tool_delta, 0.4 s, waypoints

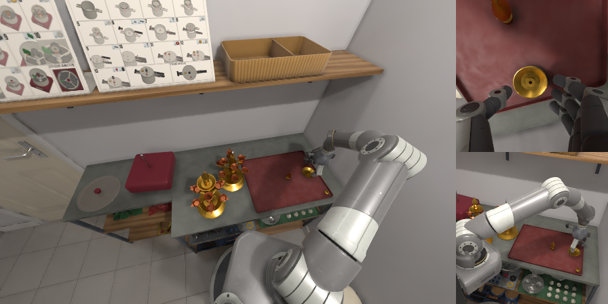R 551 833 554, 0 100 2, 14 -2 99, 77, tips 0 -52 176, 30 49 178, 0 49 178, -30 49 178. Base. Head 18 50. Camera 908, 0 77 64, 100 0 0

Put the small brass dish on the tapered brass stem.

R501499534500500500499t500500500i500500500m500500500r500500500 B500500500
